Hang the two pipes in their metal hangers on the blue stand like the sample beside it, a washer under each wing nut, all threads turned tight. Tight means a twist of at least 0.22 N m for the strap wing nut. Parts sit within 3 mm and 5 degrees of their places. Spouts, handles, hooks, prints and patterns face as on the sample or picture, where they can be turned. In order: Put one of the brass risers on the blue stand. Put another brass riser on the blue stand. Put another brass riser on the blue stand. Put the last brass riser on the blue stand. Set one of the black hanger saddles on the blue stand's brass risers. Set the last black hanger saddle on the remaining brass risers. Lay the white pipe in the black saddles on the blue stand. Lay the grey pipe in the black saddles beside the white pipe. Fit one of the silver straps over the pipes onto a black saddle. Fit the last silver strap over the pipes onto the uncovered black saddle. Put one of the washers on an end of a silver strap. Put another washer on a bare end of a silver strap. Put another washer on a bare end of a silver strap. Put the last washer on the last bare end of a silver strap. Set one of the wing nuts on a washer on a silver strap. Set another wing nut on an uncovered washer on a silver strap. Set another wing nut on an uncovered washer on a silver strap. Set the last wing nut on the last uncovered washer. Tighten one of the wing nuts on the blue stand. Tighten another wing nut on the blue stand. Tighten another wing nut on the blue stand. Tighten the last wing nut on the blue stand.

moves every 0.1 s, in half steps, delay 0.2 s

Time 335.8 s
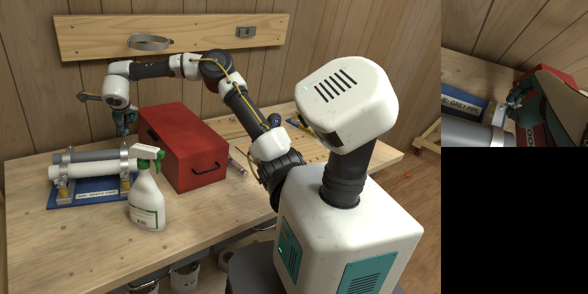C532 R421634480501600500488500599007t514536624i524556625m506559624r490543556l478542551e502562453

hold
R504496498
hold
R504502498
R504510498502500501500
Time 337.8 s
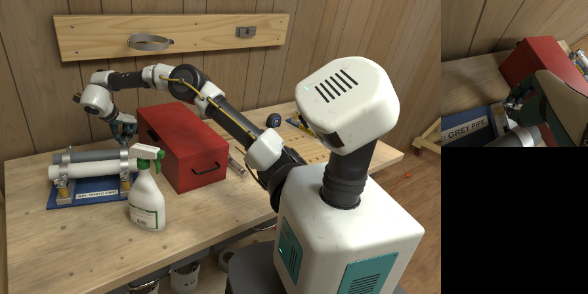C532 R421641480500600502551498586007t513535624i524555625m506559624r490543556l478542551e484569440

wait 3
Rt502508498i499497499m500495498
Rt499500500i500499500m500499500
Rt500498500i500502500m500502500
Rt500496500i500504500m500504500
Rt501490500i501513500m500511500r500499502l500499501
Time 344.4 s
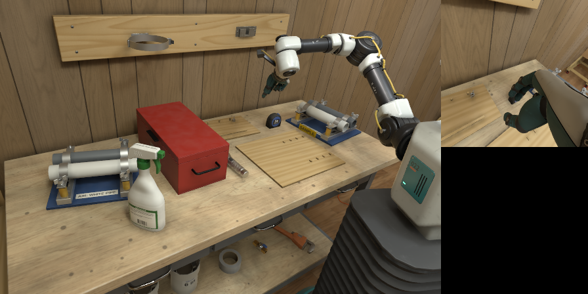C532 R555608539471593524540489591030t515524624i524569625m507569625r490540566l479539560e631554523

B472490497
B477491498
B482493498
B487495498
B492497499
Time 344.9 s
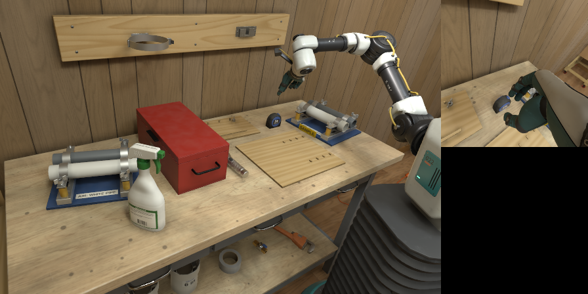C532 R571608548471593524541489591030t515524624i524569625m507569625r490540566l479539560e648554532

hold
hold
R495498497501498498500
R485498505500492496500
R472500518501482491500
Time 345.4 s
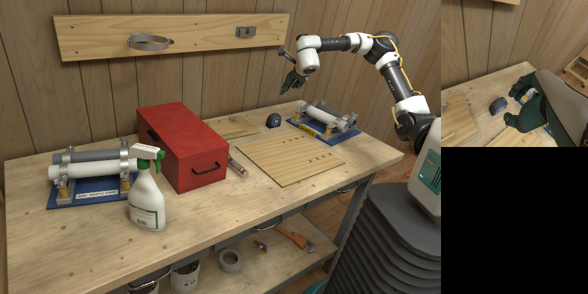C532 R574608549471593525541489590030t515524624i524569625m507569625r490540566l479539560e652554534

R448512533501466484500
R427526543501450477500
R407542552500438471500
R397554560500430471500
R393564562497428472500
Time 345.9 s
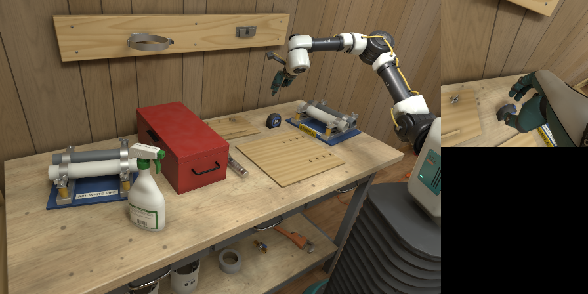C532 R563612556478596518515485598030t515524624i524569625m507569625r490540566l479539560e648554533

R397572560495428475500
R409574553494436480500
R424572544494446484500
R436574537493454488500
R446580532493460493500
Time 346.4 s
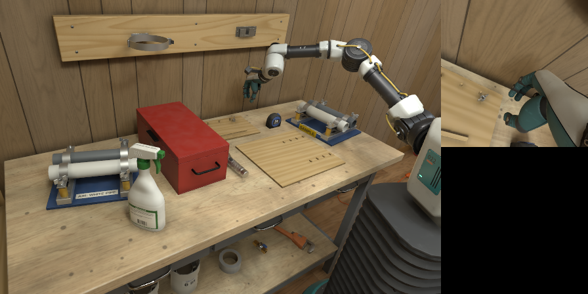C532 R539629570494600505458493591030t515524624i524569625m507569625r490540566l479539560e631561530

R457584527495468497500
R475572517497480498500
R488554507500490500500
R498526499
hold
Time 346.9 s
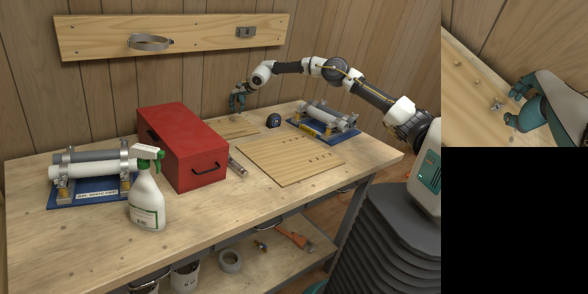C532 R528648577501600500436500577030t515524624i524569625m507569625r490540566l479539560e616578528

R505496496499500502500
hold
hold
hold
hold
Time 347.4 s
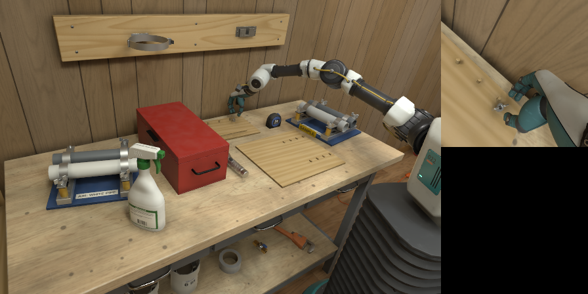C532 R528651577500600500435500576030t515524624i524569625m507569625r490540566l479539560e615580528

hold
R507494497
hold
hold
R505496496
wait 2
R508504495
R512518493
